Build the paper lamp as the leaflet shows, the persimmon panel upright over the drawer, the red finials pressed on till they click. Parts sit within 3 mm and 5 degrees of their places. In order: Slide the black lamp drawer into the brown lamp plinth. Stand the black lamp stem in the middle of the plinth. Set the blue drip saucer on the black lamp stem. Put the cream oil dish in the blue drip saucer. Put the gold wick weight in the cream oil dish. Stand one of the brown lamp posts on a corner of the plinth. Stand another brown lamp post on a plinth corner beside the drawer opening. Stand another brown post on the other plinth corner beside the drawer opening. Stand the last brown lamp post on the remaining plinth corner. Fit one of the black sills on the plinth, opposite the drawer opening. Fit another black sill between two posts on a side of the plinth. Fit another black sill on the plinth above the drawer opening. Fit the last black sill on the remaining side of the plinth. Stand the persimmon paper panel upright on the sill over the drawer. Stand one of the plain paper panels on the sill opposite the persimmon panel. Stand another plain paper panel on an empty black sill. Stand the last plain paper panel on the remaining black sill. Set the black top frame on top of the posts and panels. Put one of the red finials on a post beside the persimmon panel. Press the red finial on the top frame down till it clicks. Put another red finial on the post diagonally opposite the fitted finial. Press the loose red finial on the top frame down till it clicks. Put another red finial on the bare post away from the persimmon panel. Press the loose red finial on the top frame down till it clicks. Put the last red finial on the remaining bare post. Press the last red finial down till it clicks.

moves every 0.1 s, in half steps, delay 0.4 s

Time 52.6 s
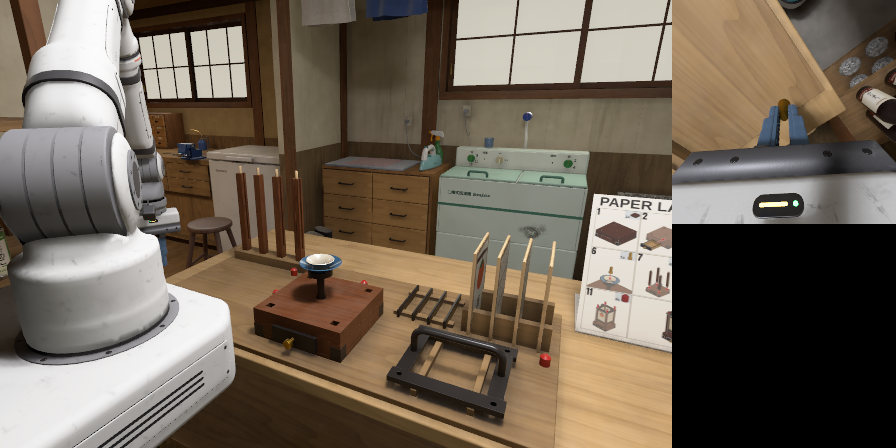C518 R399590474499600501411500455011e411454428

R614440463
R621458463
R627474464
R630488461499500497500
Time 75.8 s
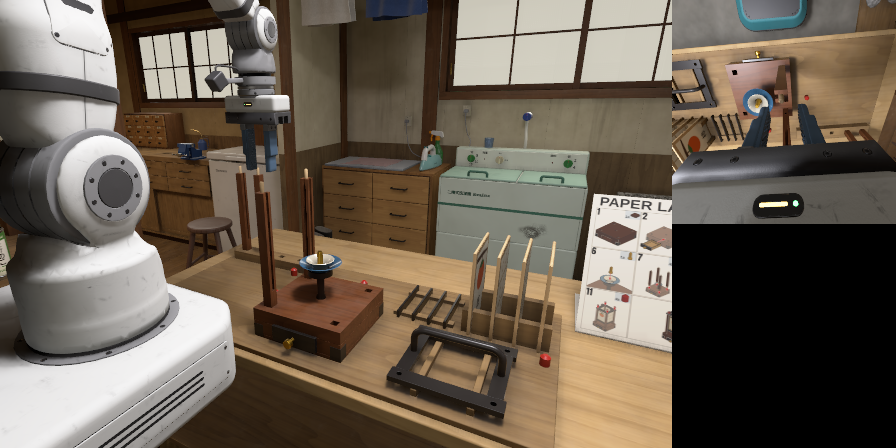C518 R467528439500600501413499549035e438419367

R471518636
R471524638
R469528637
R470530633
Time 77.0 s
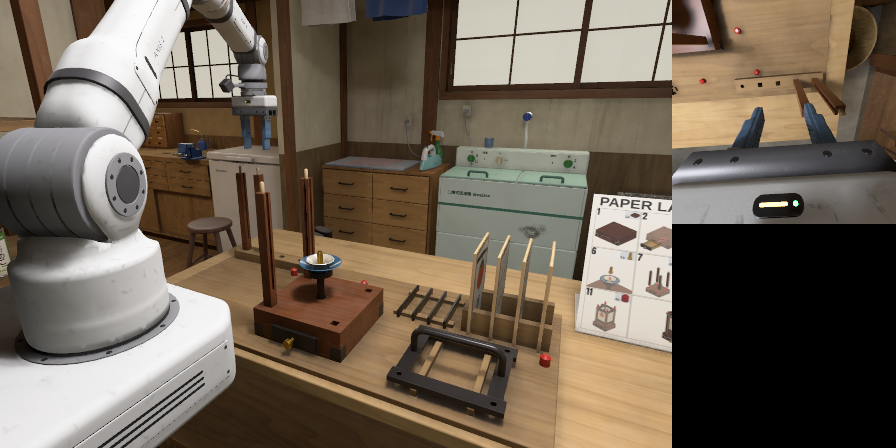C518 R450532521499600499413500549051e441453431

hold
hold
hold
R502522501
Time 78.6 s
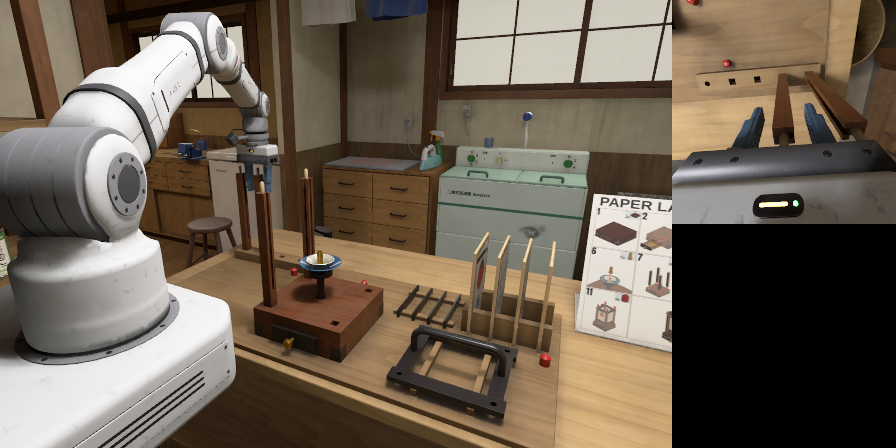C518 R447562533499600500413499549051e441475445

R501498498500500500460
hold
hold
hold
hold
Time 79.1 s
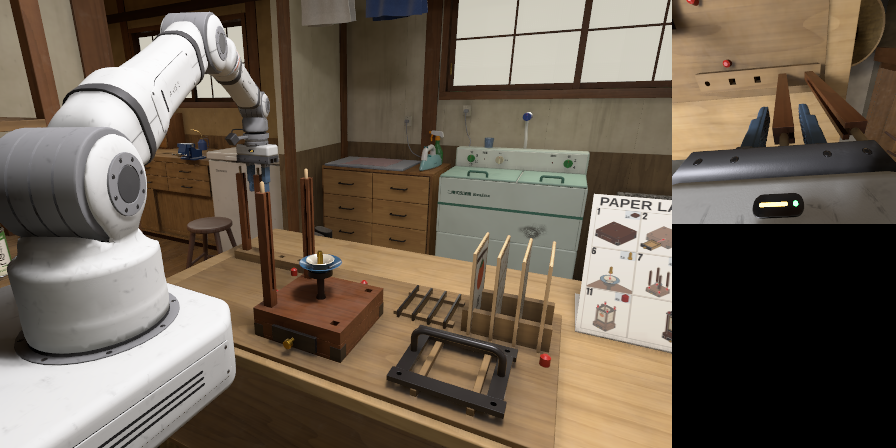C518 R447562533499600500413499549032e441475445

hold
R499468502
R501436498
R507410479
R515402456
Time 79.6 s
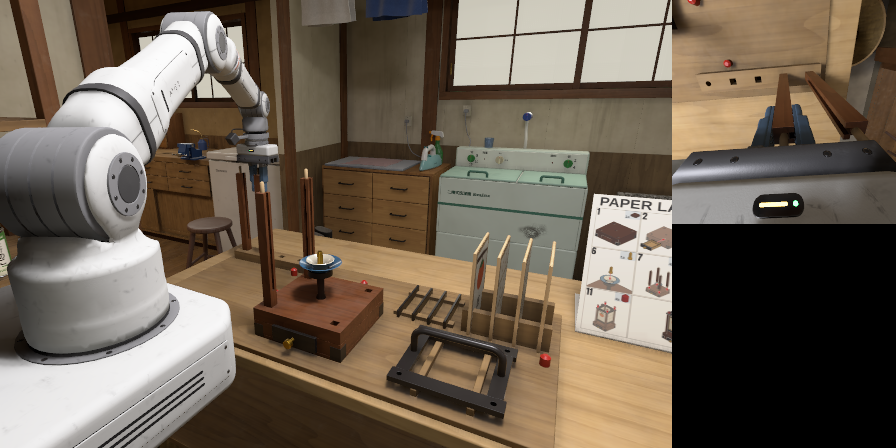C518 R448562533499600500413499549020e441475445

R524410425
R530428402
R536446387
R540454384
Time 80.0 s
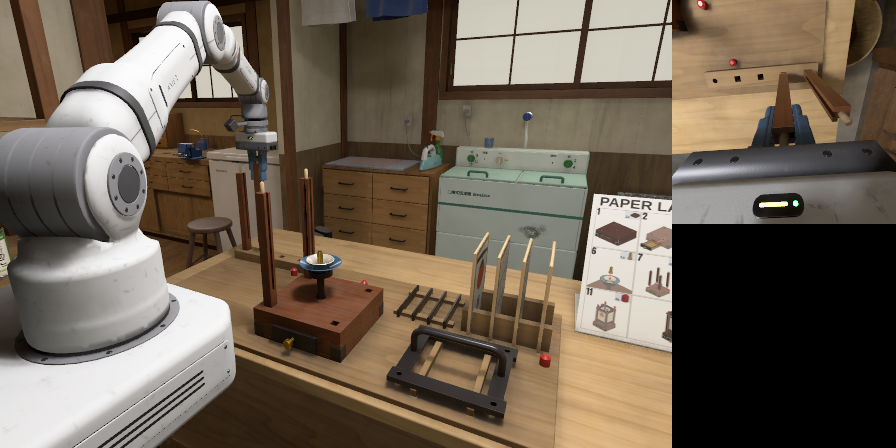C518 R448551532499600500413499549020e441469442

R540460382
R541460380
R543460381
R543460381
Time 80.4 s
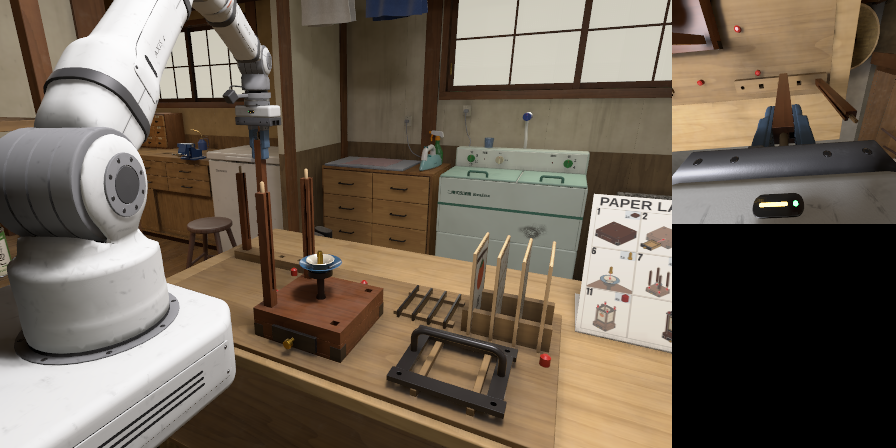C518 R454535513499600501413499549020e443447425

R543462381
R545464382
R548468384
R555472384
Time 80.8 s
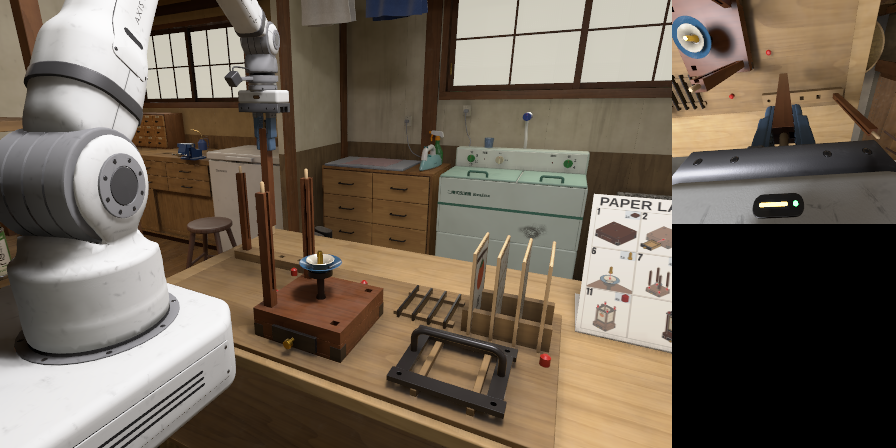C518 R462526487499600501413498549020e444431403

R560480387
R565488386
R569500391
R574514395
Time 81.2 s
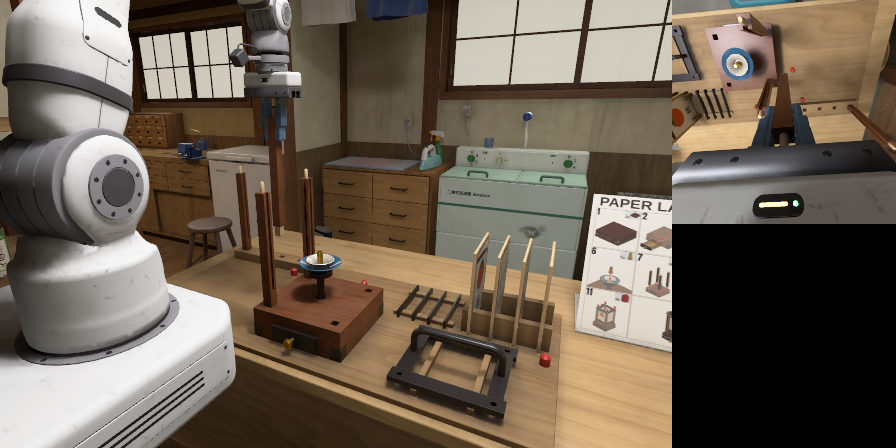C518 R472519462499600501413498549020e444422382

R574540406
R567564416
R551590437496500498500
R533604460
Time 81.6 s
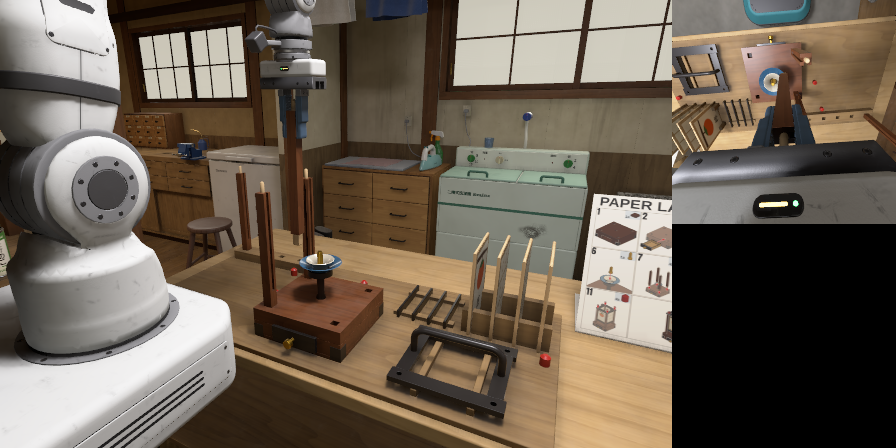C518 R485516438498600501413498549020e441419366

R518594479
R510570491
R503536497
hold
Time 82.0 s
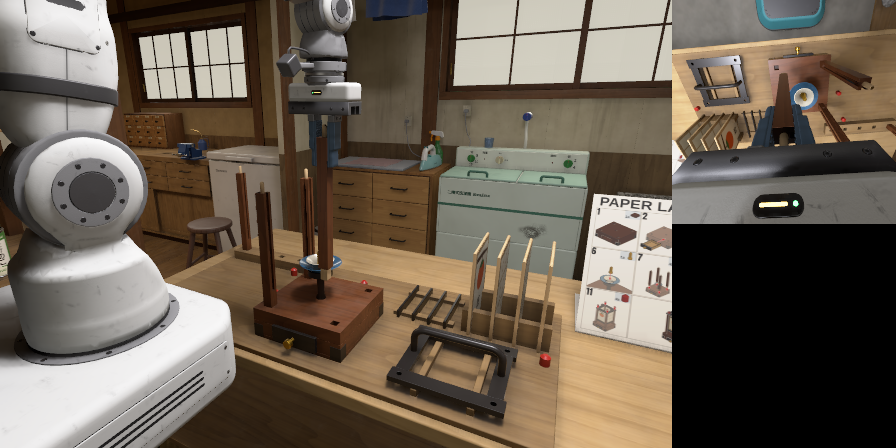C518 R498529420498600500413498549020e444419365

hold
hold
R500500500
hold
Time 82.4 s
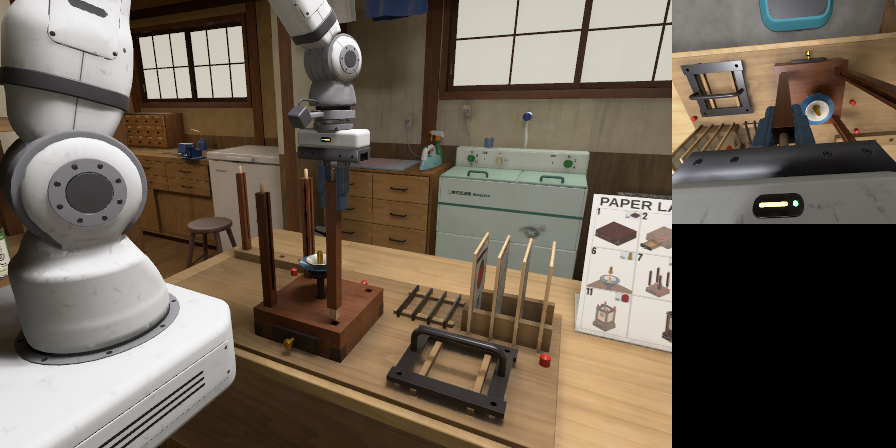C518 R500544417499600499413499549020e452421372

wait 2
R500502500
R499506502
R499510502
R499512502
R500512500
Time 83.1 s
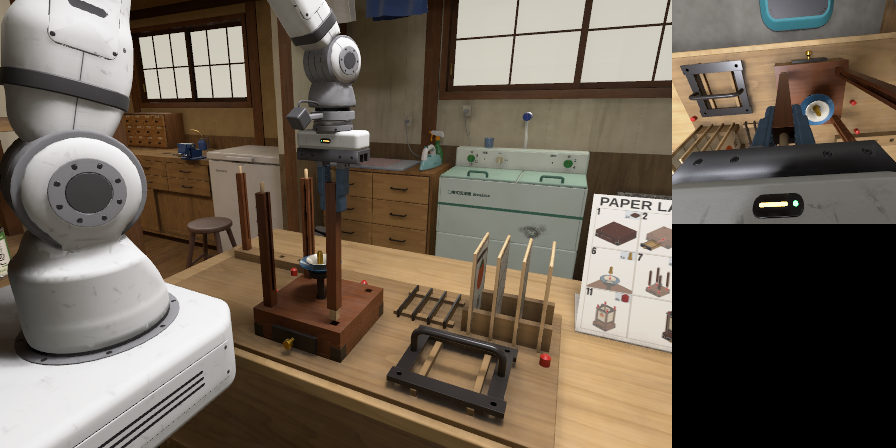C518 R500544417499600499413499549020e452421372

R500510500
R500510500
R500510500
R500510500
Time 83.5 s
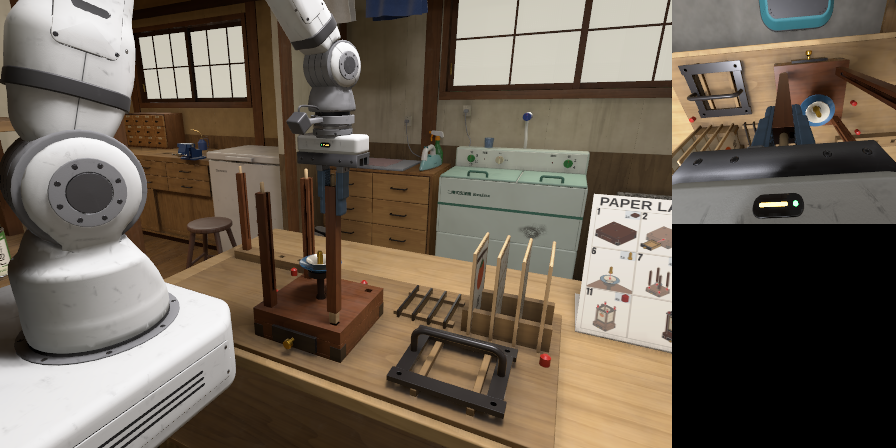C518 R500546418499600499413499549020e453422373

R500512500
R500512500
R500512500
R498510499
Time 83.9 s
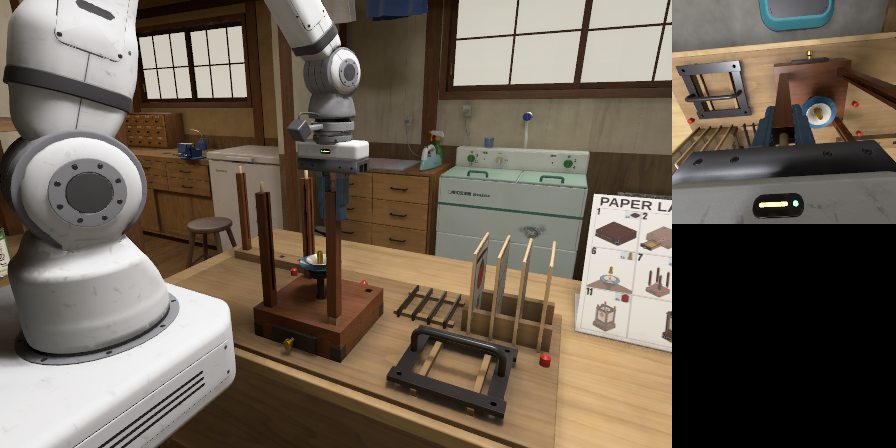C518 R500549418499600499413499549020e454422374

R498510499
R500510500
R500508500
R500500500
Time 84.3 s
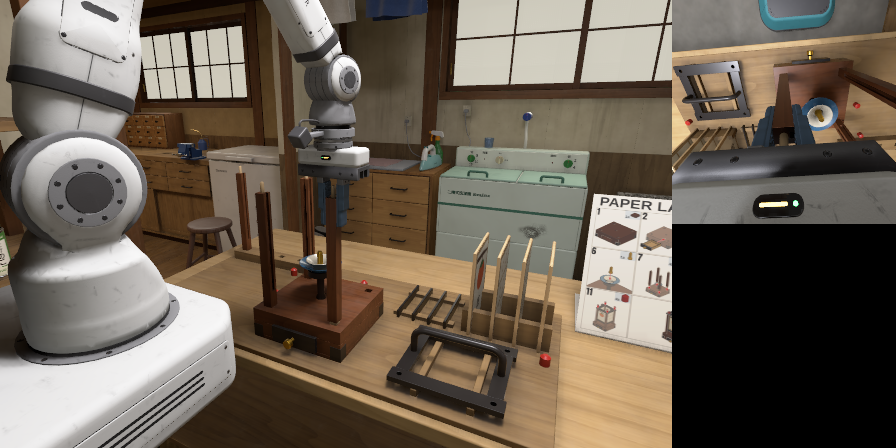C518 R500551418499600499413499549020e456423376

hold
hold
hold
hold
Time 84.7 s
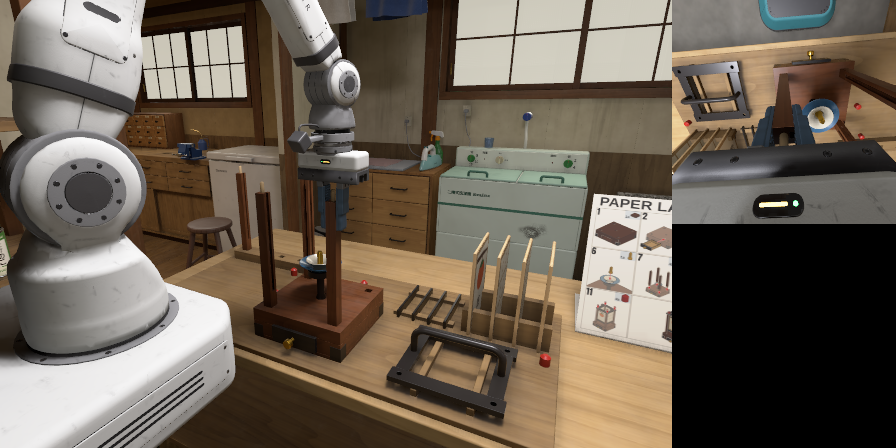C518 R500552418499600499413499549020e457423377

hold
R500500500500500500514
hold
hold
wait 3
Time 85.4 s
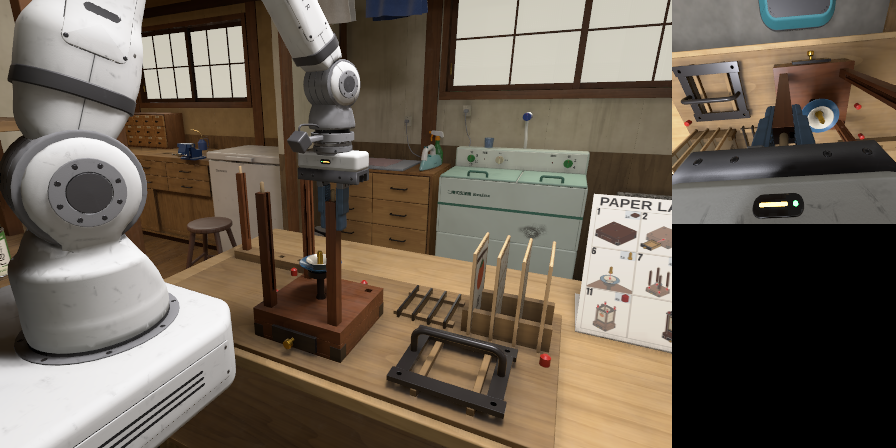C518 R500552418499600499413499549020e457423377

hold
hold
hold
hold
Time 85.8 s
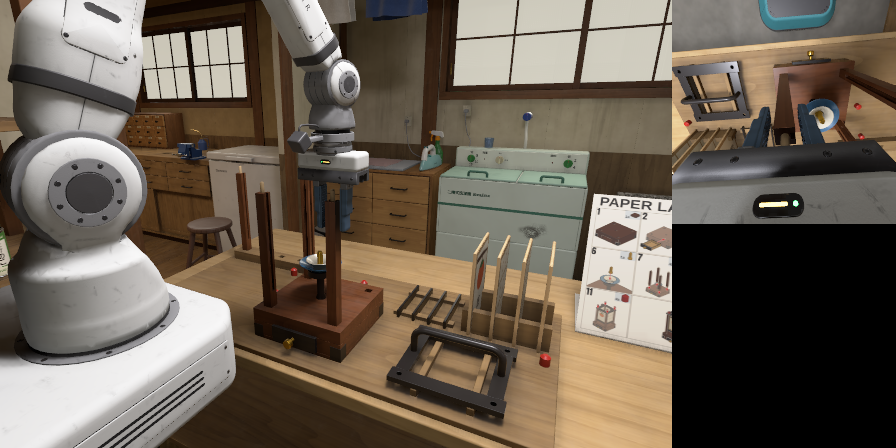C518 R500552418499600499413499549034e457423377

hold
hold
hold
R500466500
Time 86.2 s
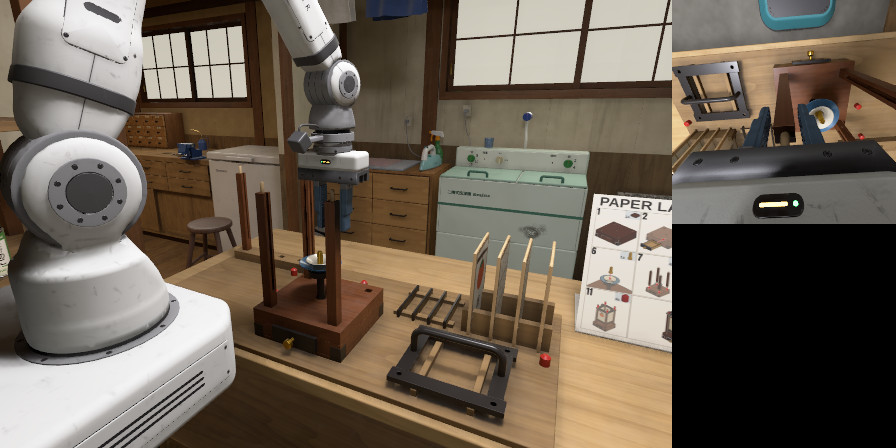C518 R500552418499600499413499549034e457423377

R500432500
R498402499
R495390507
R481396533
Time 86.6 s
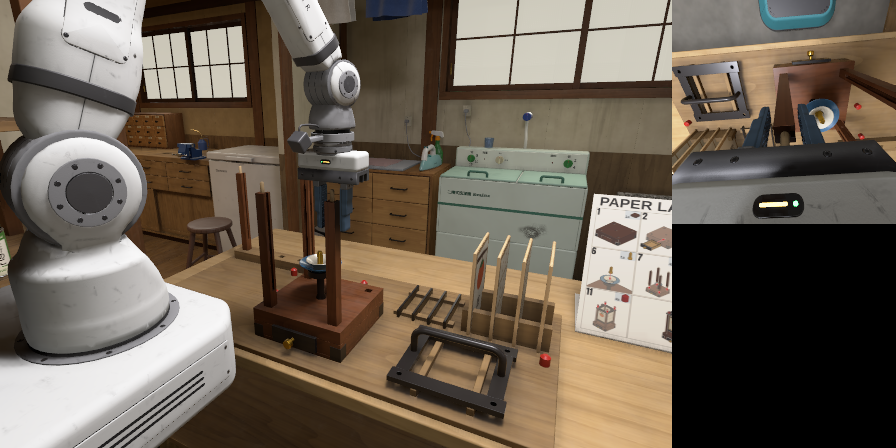C518 R500552418499600499413499549034e457423377

R462414562500500500517
R447440591
R438464606
R436488616
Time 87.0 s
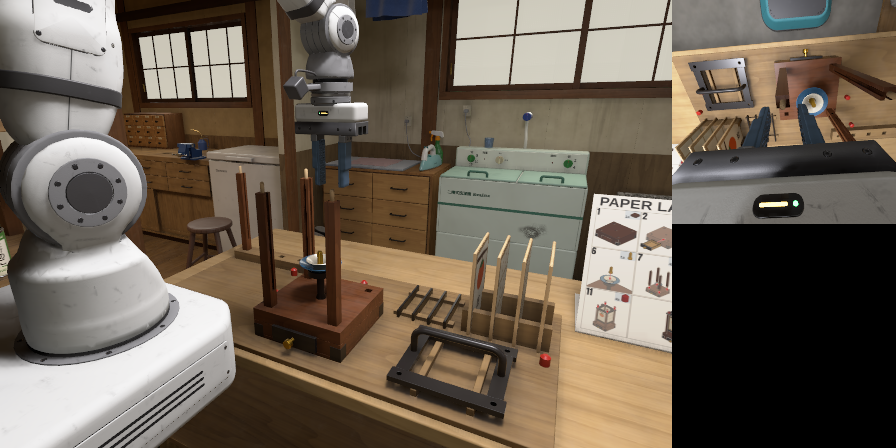C518 R499531419499600500413500549034e446420367

R435506618
R437516621
R437520621
R435524618
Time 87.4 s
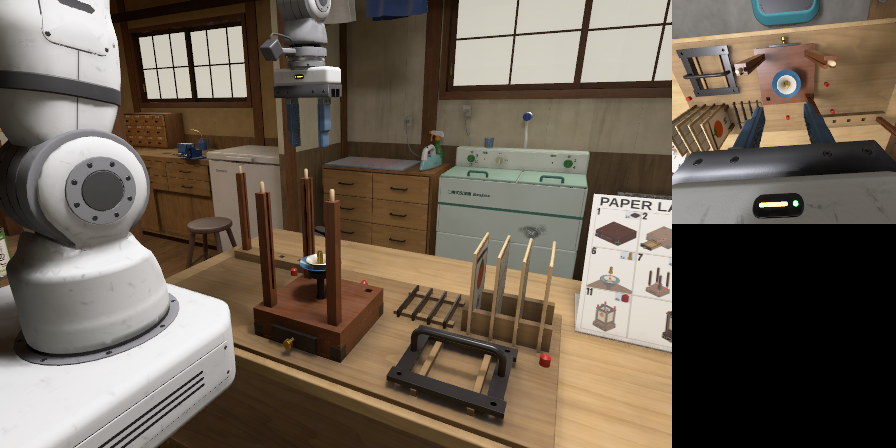C518 R488519438500600499413500549051e443419368

R434524617
R435524618
R435524618
R435526618
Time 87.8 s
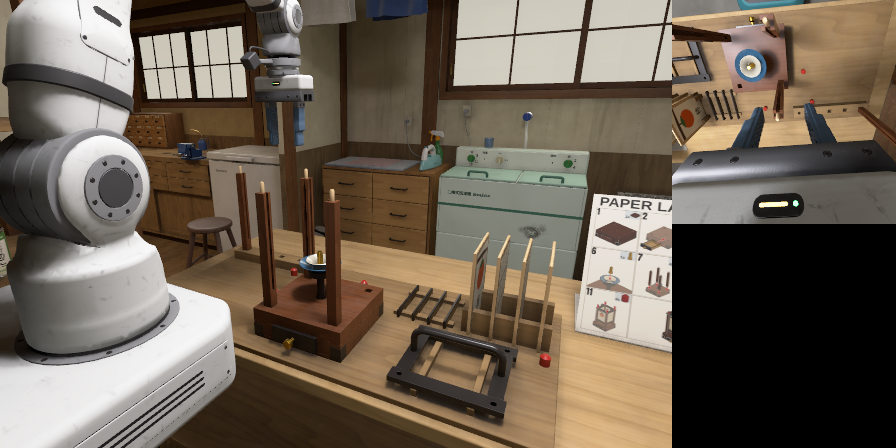C518 R475522464500600499413501549051e445423383

R435526618
R435528618
R435528618
R436530616
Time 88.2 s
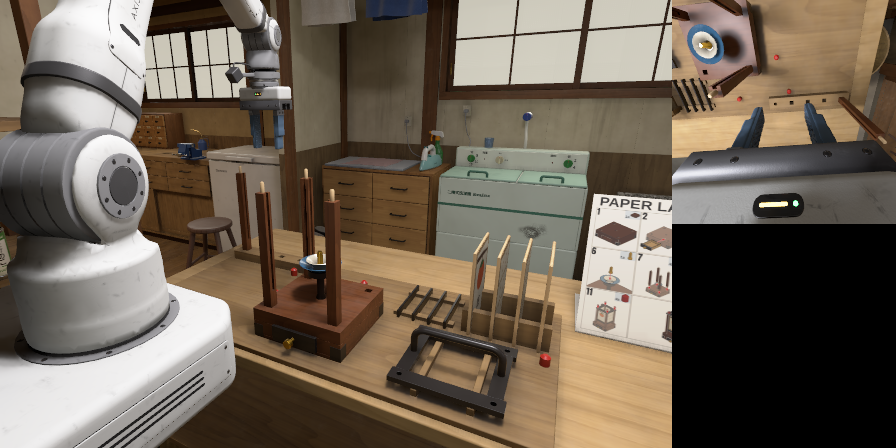C518 R462526488500600499413501549051e444431403

R436532616
R441536612
R445540602
R457542579
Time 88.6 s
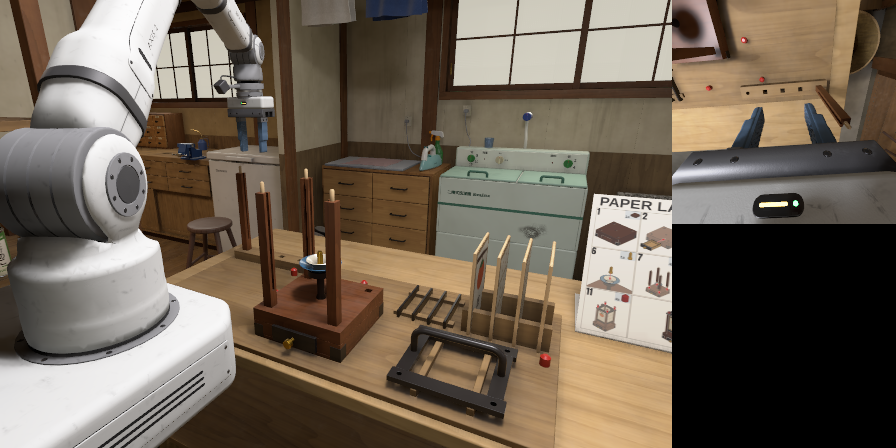C518 R448531513500600499413501549051e441445423

R470542554
R485528529
hold
R500500500502500501500
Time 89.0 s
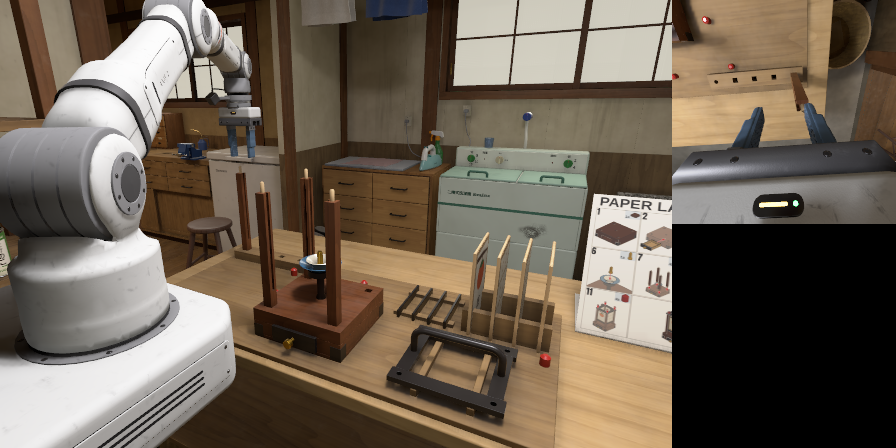C518 R436538536500600499413501549051e435469442

hold
hold
hold
R499522502
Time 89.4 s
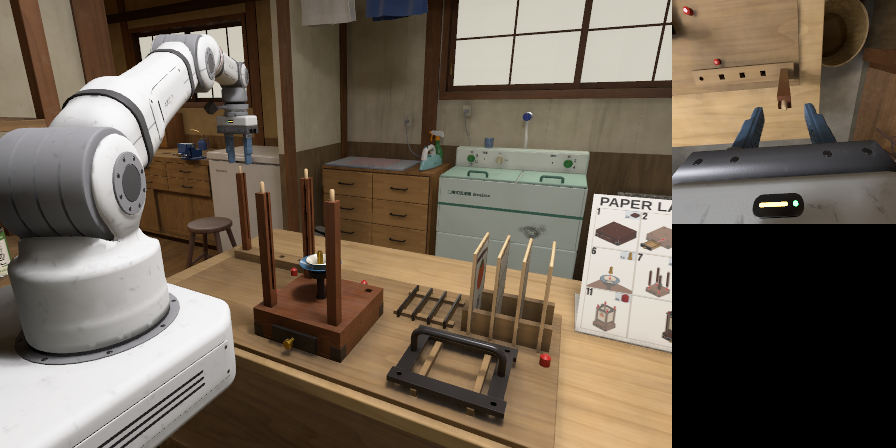C518 R434543541500600499413500549051e433483449

R499546502
R499566502
R500570500
R498562499
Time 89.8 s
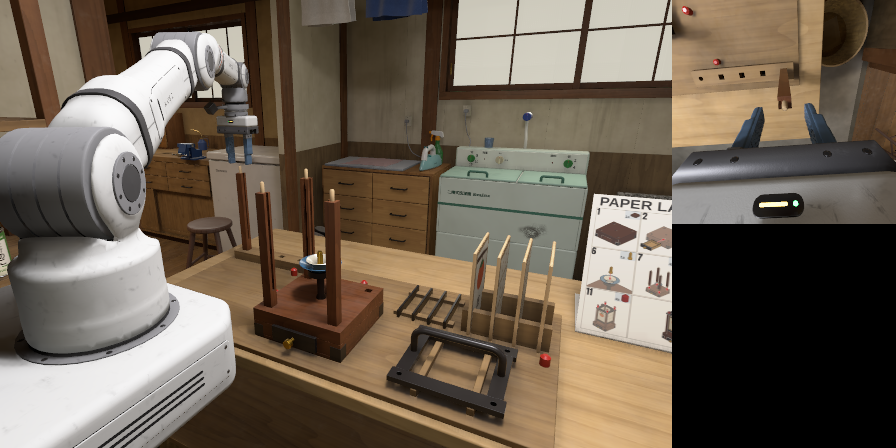C518 R434543541500600500413500549051e433482448

R498546499
R500526500
hold
hold
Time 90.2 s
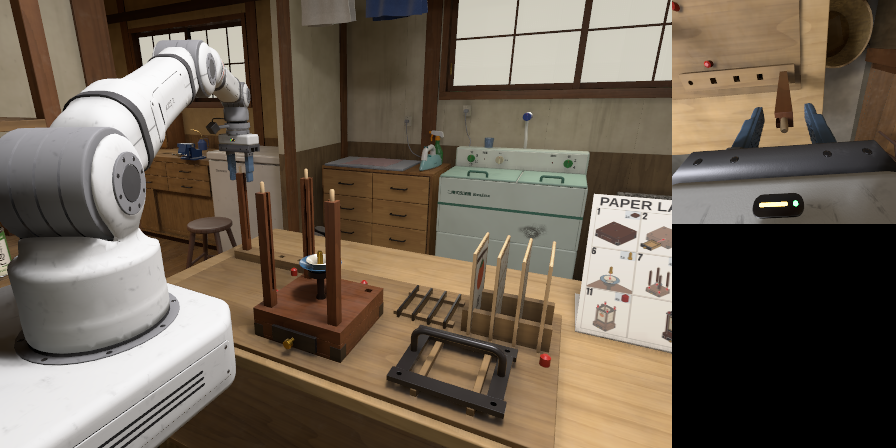C518 R434557541500600499413500549051e433485449

R500498500500500500460
R500498500500500500460
R500498500500500500460
R500498500500500500460
R498500499500500500466
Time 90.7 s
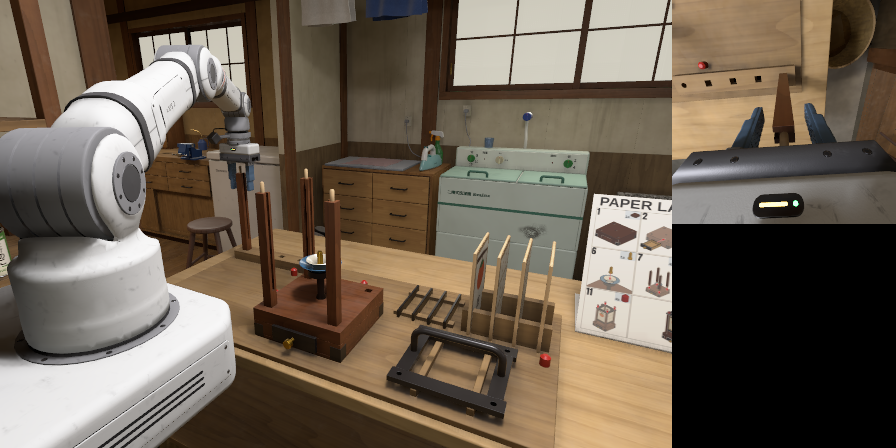C518 R433562541500600500413500549051e433487450

hold
hold
R500500500
hold
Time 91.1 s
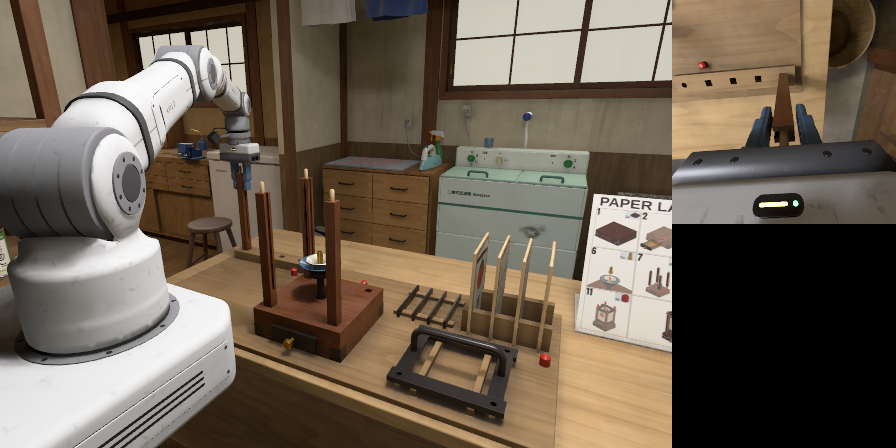C518 R433562541500600499413500549025e433487450

hold
R501468498
R502434496502506501500
R513404486502532501500
R529396473499558502500
R548400460497570501500
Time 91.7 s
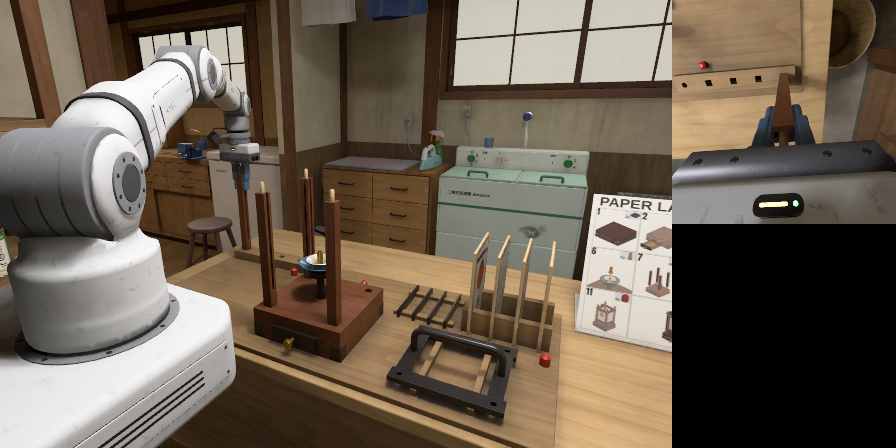C518 R433562541500600499413500549020e433487450

R563414447498572499500
R572426435498572499500
R577434429500574500500
R581446424499574502500
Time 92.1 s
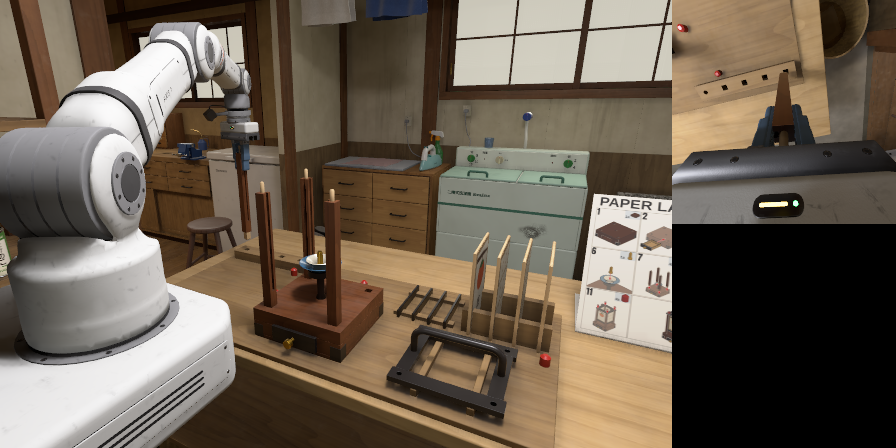C518 R436544539499600500426499567020e435477446

R583456420497572501500
R583466419498572499500
R582472416498572499500
R582478411498572499500
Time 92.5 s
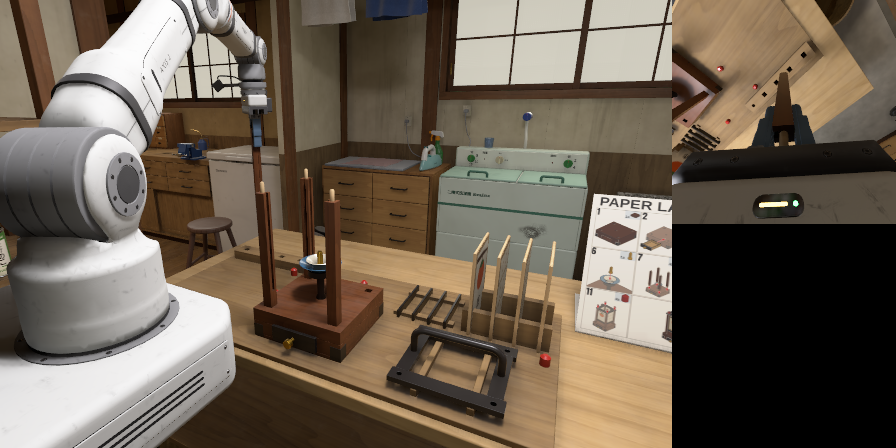C518 R451528526499600500471500596020e442457434

R583484410500574500500
R583492410500574500500
R581496409497572501500
R580500411497572501500
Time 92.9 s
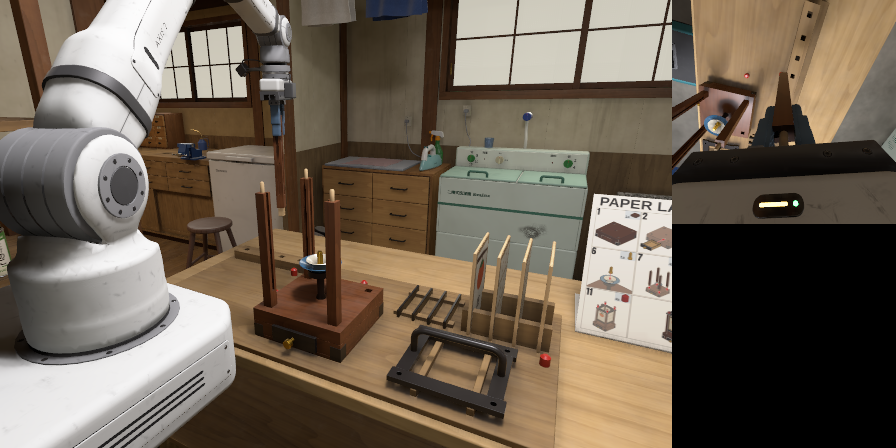C518 R468520508499600500525500597020e448443419

R580506411498572499500
R581514409498572499500
R579524410498572499500
R575538413498572499500
